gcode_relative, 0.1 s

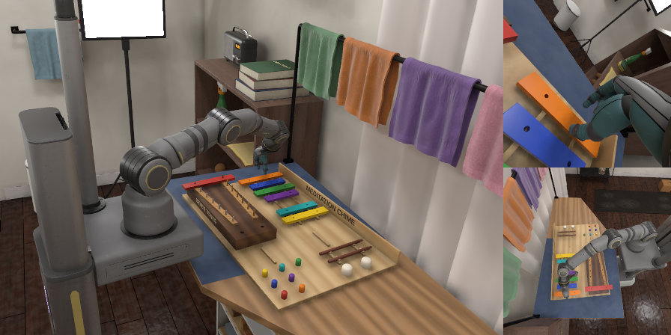R 586 291 66, 11 -1 -99, 1 100 -1, 20, tips 13 16 105, 13 62 106, 5 36 62. Base. Camera -250 -1035 838, 46 77 -44, 87 -49 4

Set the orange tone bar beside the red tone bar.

G91 G1 X0.0 Y0.0 Z0.0 A0.0 B0.0 C0.0 S20.0
